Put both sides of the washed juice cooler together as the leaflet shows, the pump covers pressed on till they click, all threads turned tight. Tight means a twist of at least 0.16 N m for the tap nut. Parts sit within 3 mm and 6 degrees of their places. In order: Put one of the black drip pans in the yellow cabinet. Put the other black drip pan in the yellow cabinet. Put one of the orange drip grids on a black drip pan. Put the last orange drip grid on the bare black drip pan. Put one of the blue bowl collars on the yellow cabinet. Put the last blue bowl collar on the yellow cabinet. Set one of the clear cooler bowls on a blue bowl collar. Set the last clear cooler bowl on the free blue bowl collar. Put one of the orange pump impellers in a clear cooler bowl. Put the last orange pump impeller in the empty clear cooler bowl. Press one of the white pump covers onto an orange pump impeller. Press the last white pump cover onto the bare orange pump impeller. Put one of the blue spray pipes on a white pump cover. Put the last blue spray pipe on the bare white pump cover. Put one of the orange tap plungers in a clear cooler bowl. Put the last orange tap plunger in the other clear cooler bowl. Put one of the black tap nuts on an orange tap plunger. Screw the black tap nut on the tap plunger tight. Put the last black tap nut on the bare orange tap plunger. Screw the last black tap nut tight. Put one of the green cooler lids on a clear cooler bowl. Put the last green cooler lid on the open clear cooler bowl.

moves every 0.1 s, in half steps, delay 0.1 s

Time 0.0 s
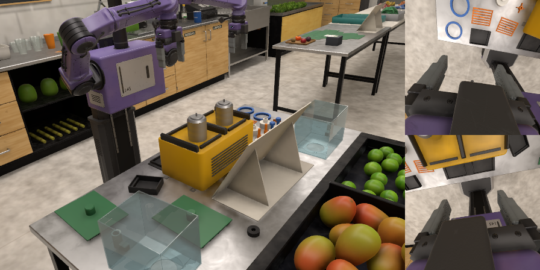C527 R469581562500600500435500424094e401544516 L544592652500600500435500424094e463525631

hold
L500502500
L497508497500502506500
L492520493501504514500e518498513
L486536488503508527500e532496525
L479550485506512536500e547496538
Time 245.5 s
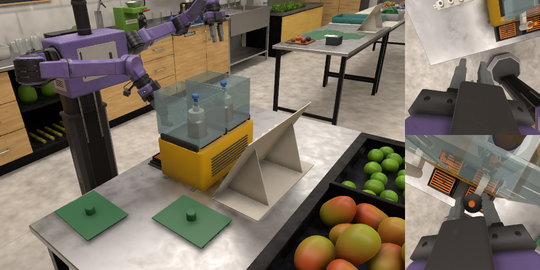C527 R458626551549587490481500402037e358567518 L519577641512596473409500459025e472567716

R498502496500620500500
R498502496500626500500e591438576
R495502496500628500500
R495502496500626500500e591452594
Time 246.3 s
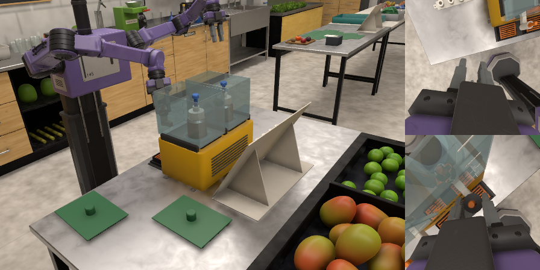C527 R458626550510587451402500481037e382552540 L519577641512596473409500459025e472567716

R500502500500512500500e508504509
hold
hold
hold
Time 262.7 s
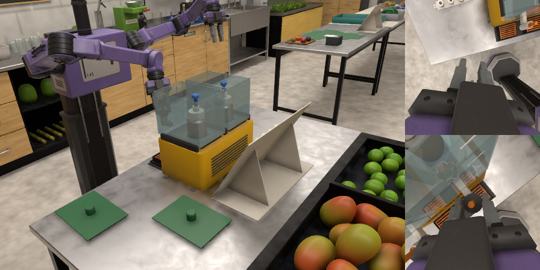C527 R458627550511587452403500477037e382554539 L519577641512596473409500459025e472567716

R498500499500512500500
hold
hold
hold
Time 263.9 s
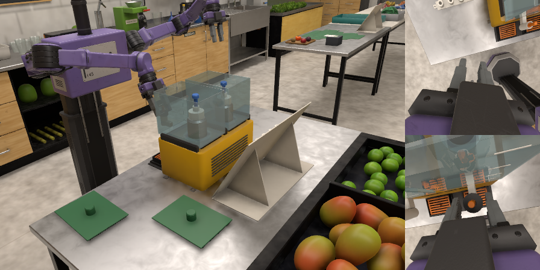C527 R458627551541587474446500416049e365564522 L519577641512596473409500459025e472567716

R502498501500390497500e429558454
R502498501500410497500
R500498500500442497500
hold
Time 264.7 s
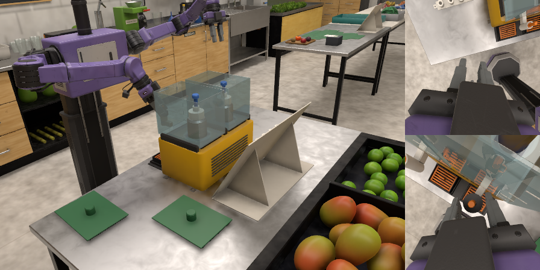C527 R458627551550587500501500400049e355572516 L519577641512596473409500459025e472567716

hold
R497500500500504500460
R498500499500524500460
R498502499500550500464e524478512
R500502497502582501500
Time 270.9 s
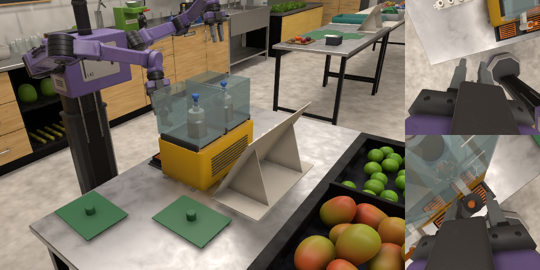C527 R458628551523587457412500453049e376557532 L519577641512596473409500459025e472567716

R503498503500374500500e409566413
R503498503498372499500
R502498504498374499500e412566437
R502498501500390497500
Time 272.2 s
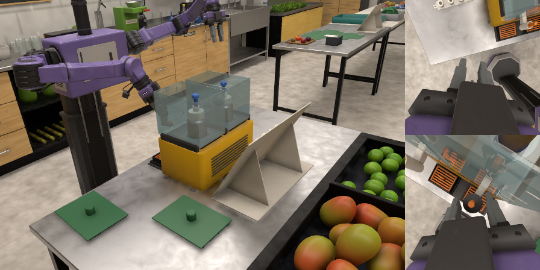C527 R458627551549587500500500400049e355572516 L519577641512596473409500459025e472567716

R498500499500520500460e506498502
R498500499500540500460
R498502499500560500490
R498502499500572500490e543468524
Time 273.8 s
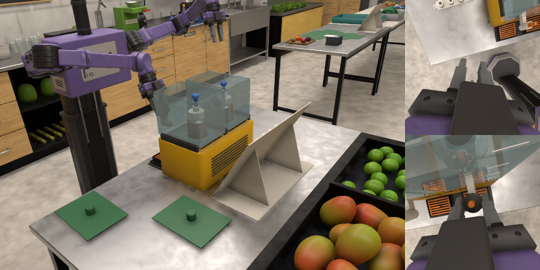C527 R458628551536587466432500427036e369561525 L519577641512596473409500459025e472567716

R500500500500510500500
R498500499500526500500e518492516
R497500497500542500500
R497500497500552500500
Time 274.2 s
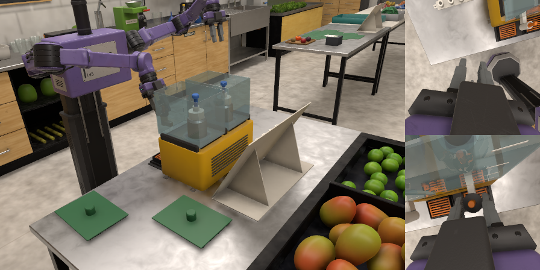C527 R458628551533587463426500433037e371560527 L519577641512596473409500459025e472567716

R497500497500556500504
R497500497500556500500e538480541
R497500497500552500500
R497500497500546500500
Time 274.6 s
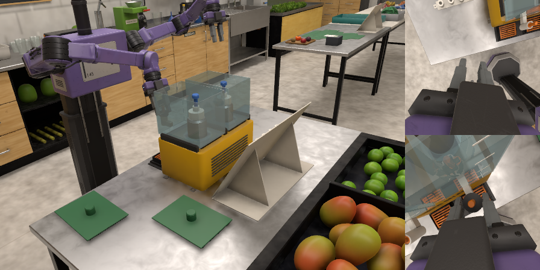C527 R458628551521587456410500457037e377557533 L519577641512596473409500459025e472567716

R498500499500534500500
R500500497
R500500497
R498500496500506500504
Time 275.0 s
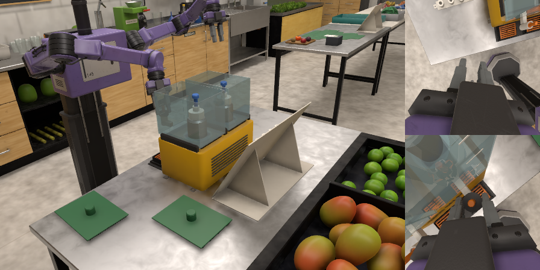C527 R458628551515587453405500469037e380556536 L519577641512596473409500459025e472567716

hold
hold
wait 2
R498500496500504500512
hold
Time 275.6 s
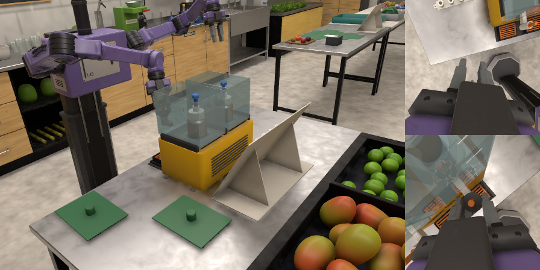C527 R458628551515587453405500470044e380555536 L519577641512596473409500459025e472567716

hold
hold
R502494501
R502478501e496494499
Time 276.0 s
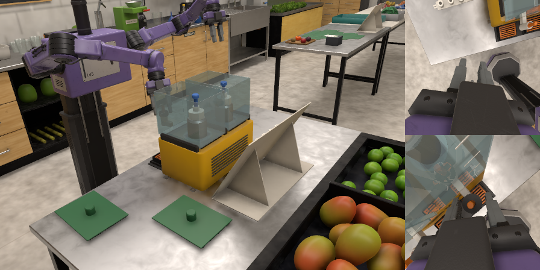C527 R457627550514587453404500472048e380555536 L519577641512596473409500459025e472567716

R500458500e490484499
R497434500e484472500
R491422495e477464499
R479424485e467462490
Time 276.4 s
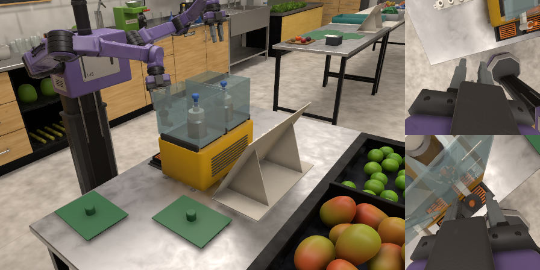C527 R457619550514587453404500471048e378552536 L519577641512596473409500459025e472567716

R460440470500498500500e451468474
R434456448e427476453
R414474428500498500500e403484438
R401492409500498500500e390500429
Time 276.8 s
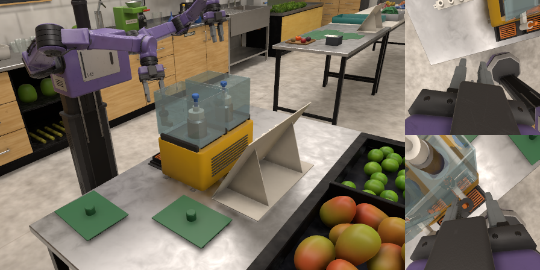C527 R449611544515587453404501470048e368547531 L519578641512596473409500459025e472567716

R399510397500496500500e381518427
R404526388499496502500e379534430
R408538383499496502500e380550436
R413546380499494502500
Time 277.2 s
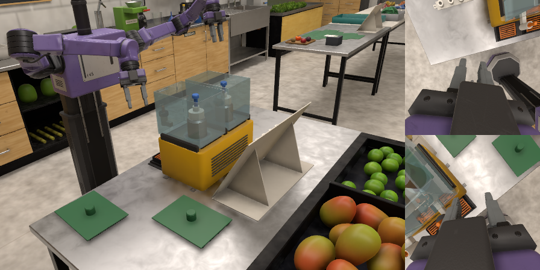C527 R434613528516587453405501468048e349551520 L519577641512596473409500459025e472567716

R417550378
R420552378500494500500
R422554380500494500500e388564477
R424554379499494502500e394564485
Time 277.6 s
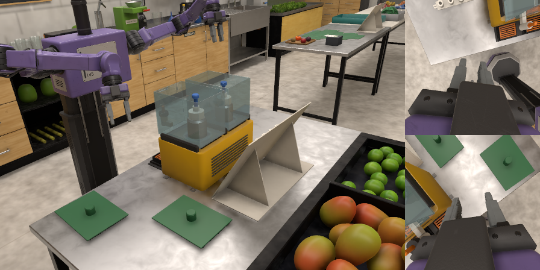C527 R421621509518587454406501465048e331560514 L519577641512596473409500459025e472567716

R423554378499494502500
R424554377499494502500
R423554378500494500500
R423552378500494500500
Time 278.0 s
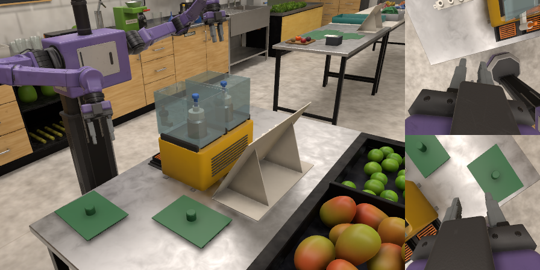C527 R409630490519587455408500462048e316569514 L519577641512596473409500459025e472567716

R423552378500494500500
R421550377498494499500
R421548377497494500500
R421550377497494500500
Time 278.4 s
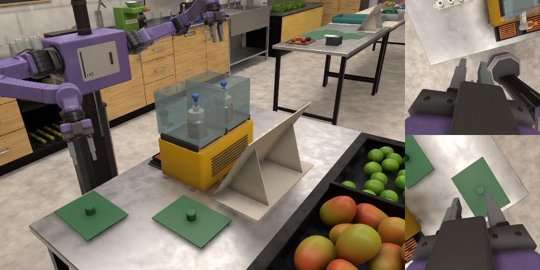C527 R397638471520587456409500459048e306574516 L519577641512596473409500459025e472567716

R423548378498494499500
R423552378500494500500
R422554380500494500500e492520501
R424556379498494499500e503520497
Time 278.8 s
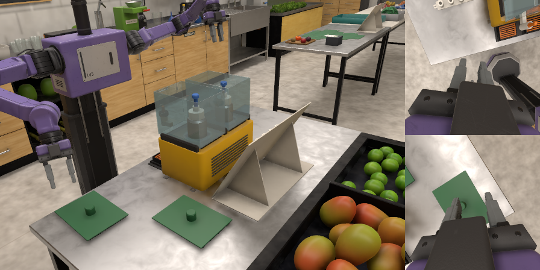C527 R385646452522587456410500455048e302577517 L519577641512596473409500459025e472567716

R425558382498494499500e514520493
R426564383e529516488
R431568390e543522487
R442570402497498500500
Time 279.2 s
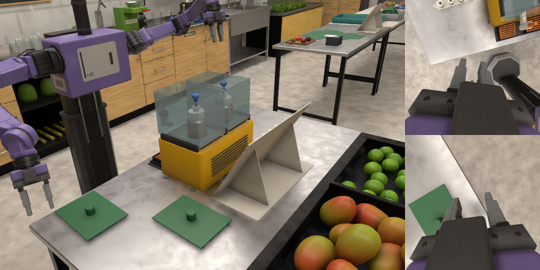C527 R372656434523587457412500453048e306580516 L519577641512596473409500459025e472567716

R452568421
R468562446
R481550467
R493532483
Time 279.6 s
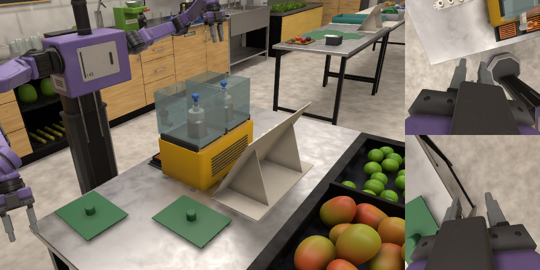C527 R366666424523587456412500452048e313584514 L519577641512596473409500459025e472567716

hold
hold
hold
hold
B502500499
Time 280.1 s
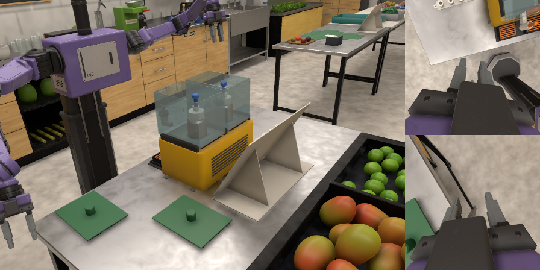C527 R365668423523587456412500452048e314585513 L519577641512596473409500459025e472567716

B511500493
B525500484
R503504497 B540499474
R502508494 L508506488 B552498467
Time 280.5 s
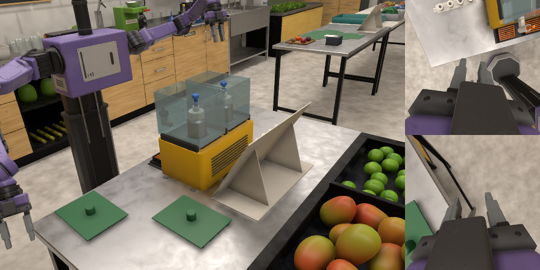C527 R364667419523586455411500455048e316585509 L523577634512595472408500461025e481567706

B558498463
L501500493 B559498464
B554498467
B544499473
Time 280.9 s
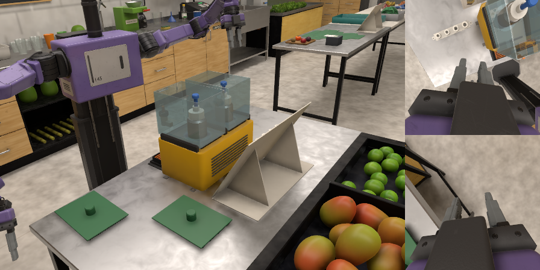C527 R358668402517587454406500465048e319585498 L539578598508596472404500471025e505567675

B530499482
R502496504 L498498509 B515500492
L495496512 B508500505
L495496512 B511500522
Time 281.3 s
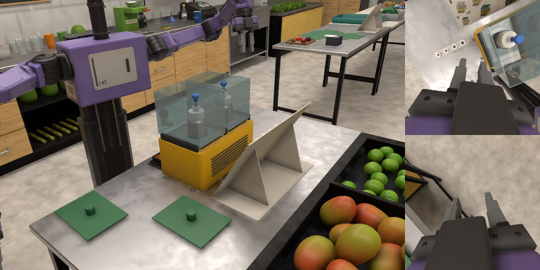C527 R355669395515587453405500469048e321585493 L545578581507596472403500476025e512567665

B521501538
R510504495 L508506497 B531501552
R514506493 B539502562
L507504498 B543502570
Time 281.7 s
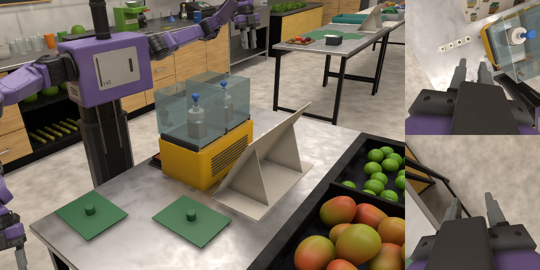C527 R386668386521587455409500458048e346585476 L553577594511596473407500465025e511567673

R504498501 L500500506 B545503575
R500496503500500500500 B545503574
B542503569
R500500500 B537502560
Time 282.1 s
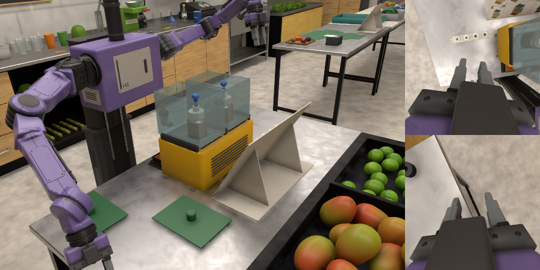C527 R448668378530587460420500440048e389585457 L566577617516596475416500446025e507567685

R497500500 L498498499 B530502548
B522501534
R492496501 L494496500 B511501518
R490496499 L496496499
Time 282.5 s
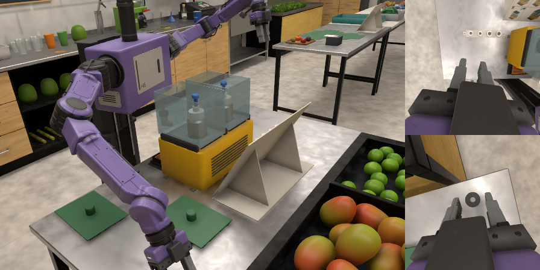C527 R486668379534587465429500430048e412585451 L572578631519596478424500435025e505567690

L495496496
R493498499
hold
hold
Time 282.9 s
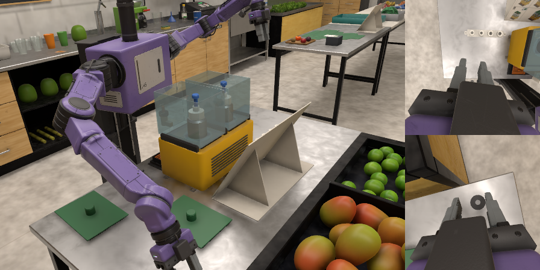C527 R484668379535587465429500430048e410585451 L571577631519596478424500435025e506567690

L502502501
hold
hold
hold
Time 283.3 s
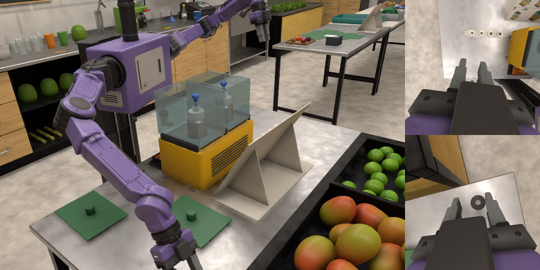C527 R485668379535587465429500430048e410585451 L572577631519596478424500435025e505567690

hold
hold
R500500500
hold
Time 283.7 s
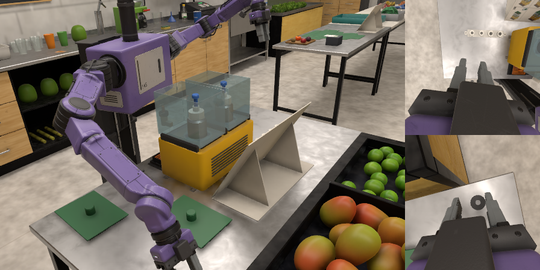C527 R485668379535587465429500430048e410585451 L572577631519596478424500435025e505567690

R498502499500500500506 B500500500
R491510498
R487520497500502500500
R485538495
R490550496500504500500
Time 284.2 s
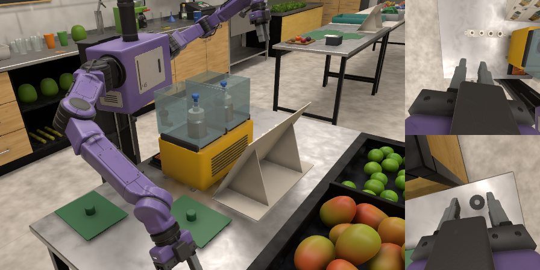C527 R484670378535587465429500430054e411586451 L572577631519596478424500435025e505567690

R494554498
R496548499
R500538500
R497528500
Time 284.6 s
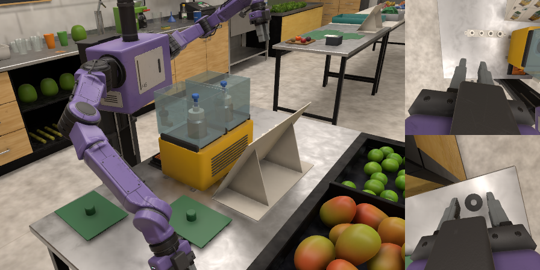C527 R483678378534587464428500431054e414590452 L572577631519596478424500435025e505567690

R500516500
hold
hold
hold
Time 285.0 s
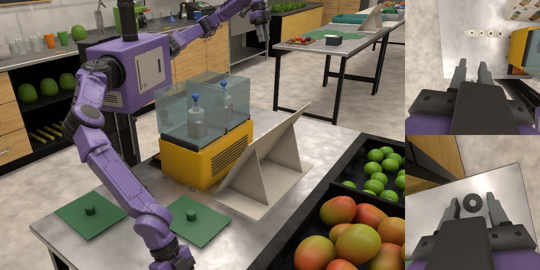C527 R482681378534587464428500431054e415591452 L572577631519596478424500435025e505567690

R500500500500500500460
R500500500500500500460
R500500500500500500460
R500500500500500500490
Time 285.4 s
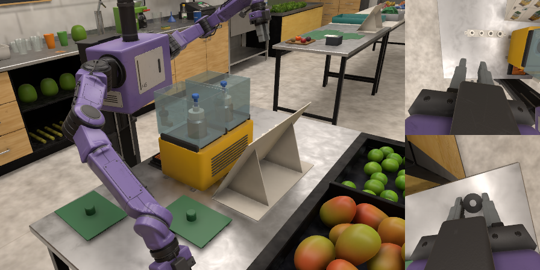C527 R482681378534587464428500431037e415591452 L572577631519596478424500435025e505567690

R500500500500500500490
R500490500500500500490
R500474503
R505452512500496500500
R511432530500490500500
R521416552500480500500
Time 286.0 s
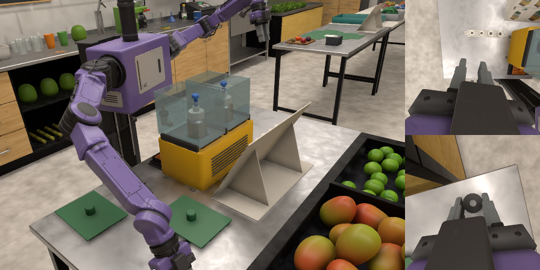C527 R483675379535587465429500430037e412587451 L572577631519596478424500435025e505567690

R526410570500470500500
R533410584500462500500
R535414591501456498500e441480504
R538416594501452498500e448488502
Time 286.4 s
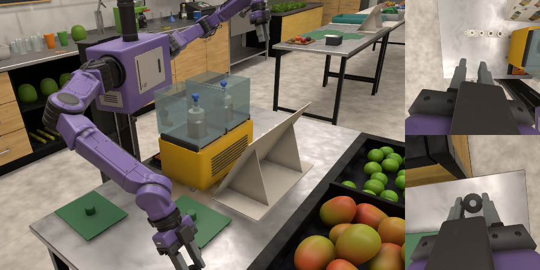C527 R488661391540587471442500419037e402581451 L572577631519596478424500435025e505567690

R537418595500450500500
R537424598500450500500
R539430602502450501500
R542438608502452501500
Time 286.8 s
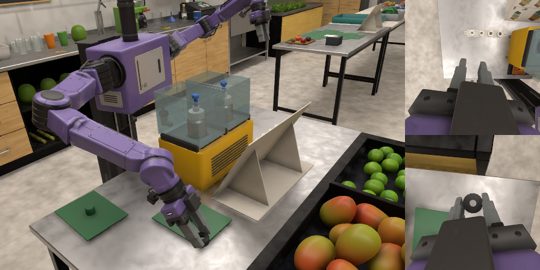C527 R494649406547587482465500406037e396580452 L572577631519596478424500435025e505567690

R542448613502452501500
R544458614500452500500
R543470616501456498500
R537488604501464498500
